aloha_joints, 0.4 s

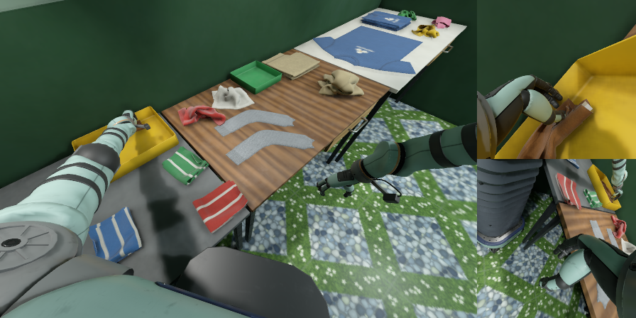R joints 111 52 -144 105 -23 19 88, 423 -209 853, 0 -24 -97, 2 97 -24, 53, tips 13 7 104, 18 72 106, 3 72 105. L joints 48 45 -18 14 -4 -8 67, 609 670 817, 36 29 -88, -68 -56 -47, 16, tips 9 -25 104, 18 -57 106, 3 -50 105. Torso joints 265. Base. Head 14 49. Camera 122 20 1382, 56 16 -81, 25 -97 -3
[0.835, 0.791, -0.309, 0.251, -0.077, -0.145, 1.162, 0.20, 0.009, -0.025, 0.104, 0.018, -0.057, 0.106, 0.003, -0.050, 0.105, 1.944, 0.908, -2.512, 1.838, -0.406, 0.338, 1.539, 0.66, 0.013, 0.007, 0.104, 0.018, 0.072, 0.106, 0.003, 0.072, 0.105, 0.265, 0.000, 0.000, 0.000, 0.250, 0.848]

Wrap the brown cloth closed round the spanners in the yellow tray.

[0.767, 0.826, -0.316, 0.403, 0.029, -0.241, 1.147, 0.21, 0.009, -0.023, 0.104, 0.018, -0.057, 0.106, 0.003, -0.050, 0.105, 1.945, 0.908, -2.513, 1.839, -0.406, 0.338, 1.539, 0.66, 0.013, 0.006, 0.104, 0.018, 0.072, 0.105, 0.003, 0.072, 0.105, 0.265, 0.000, 0.000, 0.000, 0.248, 0.848]
